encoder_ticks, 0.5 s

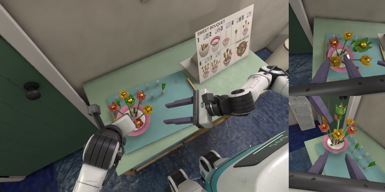R joints 58 18 -72 129 -146 79 45, 384 115 190, 45 61 -66, 80 -60 0, 60. L joints 56 87 -47 132 -96 68 52, 436 300 219, 49 -22 -84, 3 -96 27, 47. Torso joints 353. Camera 224 293 765, 43 -20 -88, -46 -89 -2
2713,2248,1229,3519,391,2949,2560,60,2687,3039,1519,3546,954,2817,2637,47,353

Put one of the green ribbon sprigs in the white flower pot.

2713,2248,1229,3518,392,2949,2559,60,2696,3128,1532,3459,1128,2761,2372,27,353
